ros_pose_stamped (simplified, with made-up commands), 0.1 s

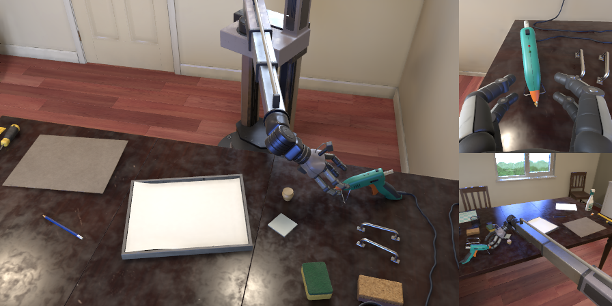R 690 812 81, -44 68 -58, 84 54 0, 62, tips 18 -40 146, 18 39 147, -18 39 146, -18 -39 147. Camera 1646 1136 1025, -59 -47 -66, -62 78 -1
pose: {position: {x: 0.6897, y: 0.8120, z: 0.0812}, orientation: {x: -0.428, y: -0.781, z: -0.218, w: 0.400}}
gripper: {position: 0.0624}
thumb: {thumb_x: 0.0181, thumb_y: -0.0395, thumb_z: 0.1463}
index: {index_x: 0.0184, index_y: 0.0389, index_z: 0.1466}
middle: {middle_x: -0.0184, middle_y: 0.0393, middle_z: 0.1463}
ring: {ring_x: -0.0184, ring_y: -0.0390, ring_z: 0.1468}

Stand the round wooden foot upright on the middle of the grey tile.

pose: {position: {x: 0.7112, y: 0.7800, z: 0.0833}, orientation: {x: -0.503, y: -0.731, z: -0.258, w: 0.382}}
gripper: {position: 0.0628}
thumb: {thumb_x: 0.0181, thumb_y: -0.0398, thumb_z: 0.1463}
index: {index_x: 0.0184, index_y: 0.0393, index_z: 0.1466}
middle: {middle_x: -0.0184, middle_y: 0.0398, middle_z: 0.1463}
ring: {ring_x: -0.0184, ring_y: -0.0395, ring_z: 0.1469}
